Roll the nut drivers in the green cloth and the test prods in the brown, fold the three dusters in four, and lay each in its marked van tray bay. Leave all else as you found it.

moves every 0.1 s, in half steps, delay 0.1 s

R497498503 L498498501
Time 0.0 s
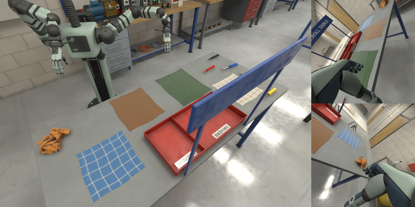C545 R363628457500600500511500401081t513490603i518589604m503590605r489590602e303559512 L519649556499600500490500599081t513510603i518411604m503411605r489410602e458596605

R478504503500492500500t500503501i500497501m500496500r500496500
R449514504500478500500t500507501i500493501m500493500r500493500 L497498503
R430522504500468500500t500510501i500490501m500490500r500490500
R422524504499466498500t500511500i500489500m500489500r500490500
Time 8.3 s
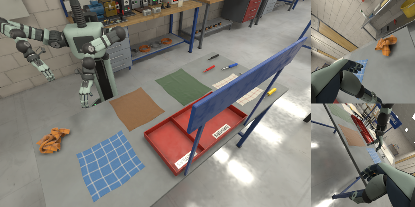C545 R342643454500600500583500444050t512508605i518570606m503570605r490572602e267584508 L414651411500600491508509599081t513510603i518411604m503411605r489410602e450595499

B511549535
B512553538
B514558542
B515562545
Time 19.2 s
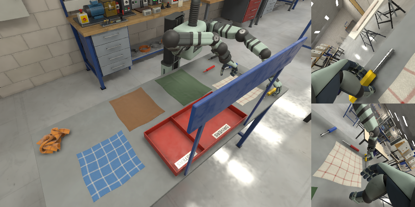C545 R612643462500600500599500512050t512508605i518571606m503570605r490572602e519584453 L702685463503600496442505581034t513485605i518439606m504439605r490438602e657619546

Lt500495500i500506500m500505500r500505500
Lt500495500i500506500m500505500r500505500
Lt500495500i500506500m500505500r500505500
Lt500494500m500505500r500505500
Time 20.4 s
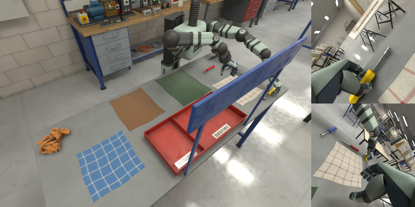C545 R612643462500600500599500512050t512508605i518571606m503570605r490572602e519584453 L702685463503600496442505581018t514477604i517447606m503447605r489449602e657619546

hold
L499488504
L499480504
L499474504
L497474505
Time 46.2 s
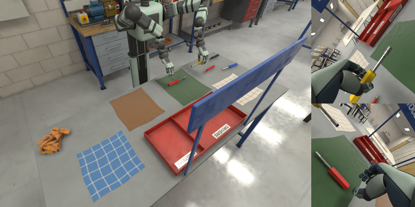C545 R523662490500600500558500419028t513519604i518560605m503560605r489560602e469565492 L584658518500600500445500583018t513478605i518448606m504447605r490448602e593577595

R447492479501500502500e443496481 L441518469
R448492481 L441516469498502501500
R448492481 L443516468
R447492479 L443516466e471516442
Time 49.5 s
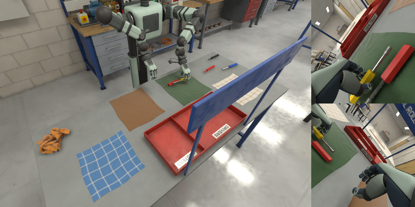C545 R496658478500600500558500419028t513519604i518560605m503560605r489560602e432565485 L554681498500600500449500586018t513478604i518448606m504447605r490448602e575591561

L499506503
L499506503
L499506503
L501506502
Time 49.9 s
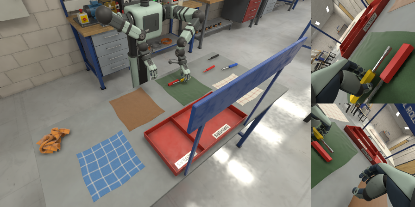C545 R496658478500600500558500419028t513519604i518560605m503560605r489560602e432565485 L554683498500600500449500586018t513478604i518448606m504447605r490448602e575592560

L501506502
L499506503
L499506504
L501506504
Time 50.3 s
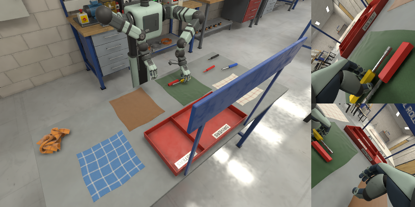C545 R496658478500600500558500419028t513519604i518560605m503560605r489560602e432565485 L554685498500600500449500586018t513478604i518448606m504447605r490448602e575594560

L501506502
L501498502
L499498504
hold
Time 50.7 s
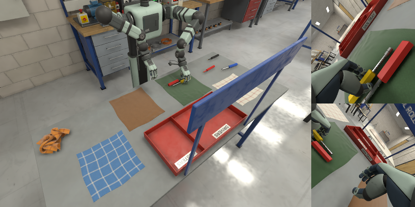C545 R496658478500600500558500419028t513519604i518560605m503560605r489560602e432565485 L554685498500600500449500586018t513478604i518448606m504447605r490448602e575594560

hold
hold
hold
Lt500481495
L499498503t500491498i499507498m500502499r500501500
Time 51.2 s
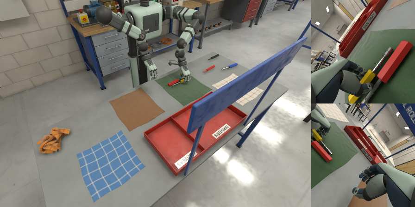C545 R496658478500600500558500419028t513519604i518560605m503560605r489560602e432565485 L554685498500600500449500586018t513478604i518448606m504447605r490448602e575594560

Lt500500499i500499500m500499500r500499500
Lt500500499
Lm500499500r500499500
Lt500500501i500499500m500499500r500499500
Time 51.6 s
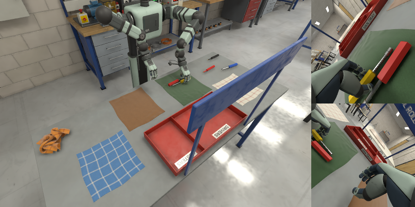C545 R496658478500600500558500419028t513519604i518560605m503560605r489560602e432565485 L554685498500600500449500586022t513480604i518446606m504446605r489447602e575594560

Lt500501501m500498500r500498500
Lt500504500i500496499m500496500r500495500
L501498502t500504500r500496500
Li500497500
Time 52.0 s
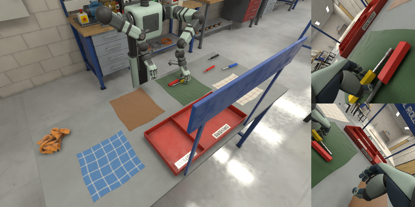C545 R496658478500600500558500419028t513519604i518560605m503560605r489560602e432565485 L554685498500600500449500586028t513483604i518443605m504443605r489443602e575594560

Lt500501500
L501492504
L501480504
L501472502t500499500i500499500m500499500r500498500
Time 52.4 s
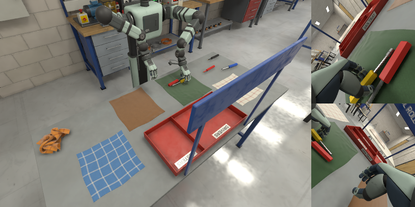C545 R496658478500600500558500419028t513519604i518560605m503560605r489560602e432565485 L554683498500600500449500586030t513484604i518442606m504442605r489443602e575592560

L501470502t500498500i500498500
L499476503t500497500i500499500r500498500
hold
Lr500499500
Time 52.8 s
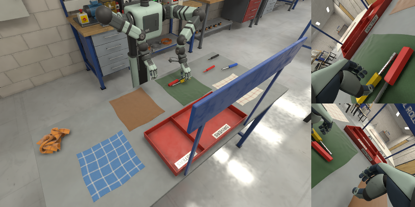C545 R496658478500600500558500419028t513519604i518560605m503560605r489560602e432565485 L554678498500600500449500586028t513482604i518440606m504441605r489440602e575589561

L501500504
hold
L506492504
L514476510
L521462514
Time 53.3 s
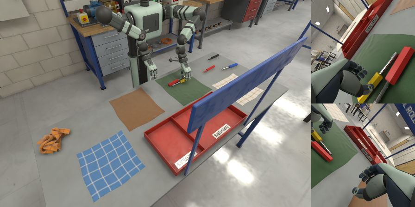C545 R496658478500600500558500419028t513519604i518560605m503560605r489560602e432565485 L555676499500600500449500586028t513481604i518440606m504441605r489440602e576588562

L522458516
L525460517
L525462517499498498500
L537466522e524484534
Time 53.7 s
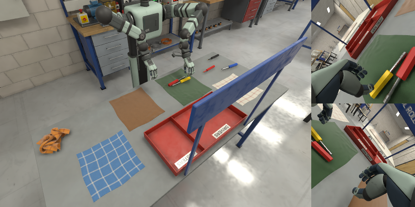C545 R496658478500600500558500419028t513519604i518560605m503560605r489560602e432565485 L560669501500600500449500586028t513481604i518440606m504441605r489440602e579583567

L560478531500500500500e541496556
L581490541
L588494545500502500500
L586494546
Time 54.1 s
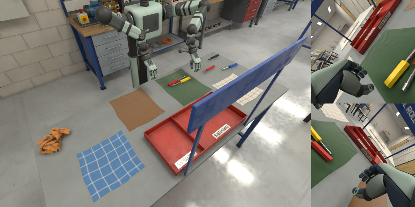C545 R496658478500600500558500419028t513519604i518560605m503560605r489560602e432565485 L574665508500600500449500586028t513481604i518440606m504441605r489440602e587580578

L586492544
L583490542
L583492542500502500500e523514572
L586492544
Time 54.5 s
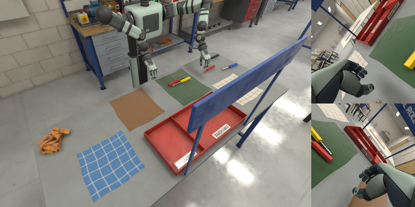C545 R496658478500600500558500419028t513519604i518560605m503560605r489560602e432565485 L595663519500600500450500587028t513481604i518440606m504441605r489440602e596581600

L586494544
L586492544499500498500
L584492544
L583492542500502500500
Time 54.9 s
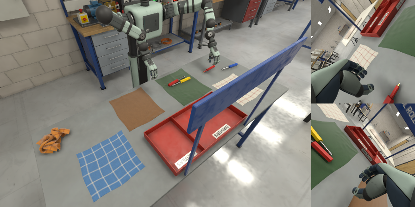C545 R496658478500600500558500419028t513519604i518560605m503560605r489560602e432565485 L612662527500600500450500587028t513481604i518440606m504441605r489440602e597582610

L583492542500502500500
L586492544e502516527
L583492542
L579496542
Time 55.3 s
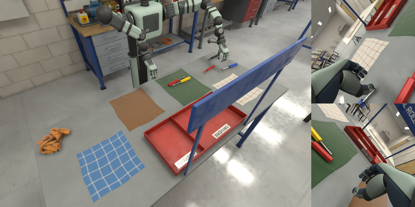C545 R496658478500600500558500419028t513519604i518560605m503560605r489560602e432565485 L632661538500600500451500587028t513481604i518440606m504441605r489440602e598585619

L565502532
L553510527
L548512524
L550512524
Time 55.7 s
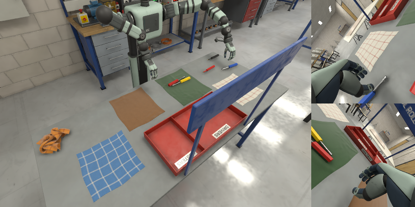C545 R496658478500600500558500419028t513519604i518560605m503560605r489560602e432565485 L646663544500600500451500587028t513481604i518440606m504441605r489440602e598587619

L550512524
L550512524499502498500
L550514524
L540510521
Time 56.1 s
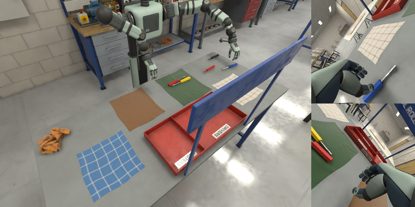C545 R496658478500600500558500419028t513519604i518560605m503560605r489560602e432565485 L656666548500600500452500588028t513481604i518440606m504441605r489440602e599589616

L518502511
hold
hold
hold
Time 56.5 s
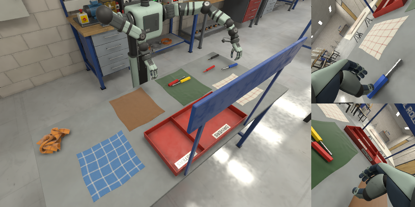C545 R496658478500600500558500419028t513519604i518560605m503560605r489560602e432565485 L660667550500600500452501588028t513481604i518440606m504441605r489440602e599591614

hold
L496498499
hold
L496498499
hold
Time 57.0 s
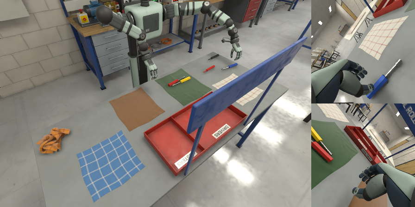C545 R496658478500600500558500419028t513519604i518560605m503560605r489560602e432565485 L660667550501600500452501588028t513481604i518440606m504441605r489440602e599591614

hold
L496510499t500503500i500498500m500497500r500498500
L496524499t500506500i500494500m500494500r500494500
L497530499t500508500i500492500m500492500r500492500
L499530496500500500500
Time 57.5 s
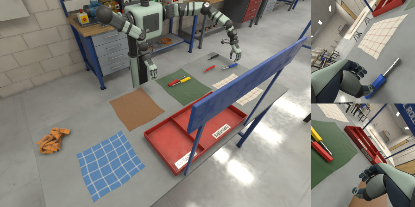C545 R496658478500600500558500419028t513519604i518560605m503560605r489560602e432565485 L660671550500600500452500588038t513486604i518435606m504436605r489435602e599594613

L497530497
L495528497
L496526499500500500500
L496522501
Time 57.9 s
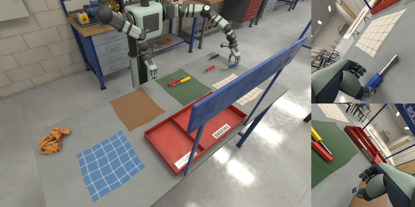C545 R496658478500600500558500419028t513519604i518560605m503560605r489560602e432565485 L660678549500600500452500588044t513489604i518432606m504432605r489432602e599598610

L498520501
L498520501
L496512501
hold
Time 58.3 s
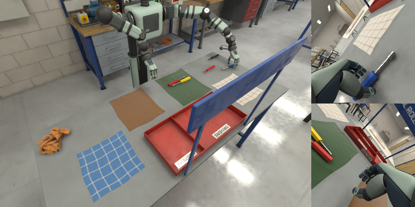C545 R496658478500600500558500419028t513519604i518560605m503560605r489560602e432565485 L660682549500600500452500588044t513489604i518432606m504432605r489432602e599601608

hold
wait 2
L498500501
L498504501
L496506501
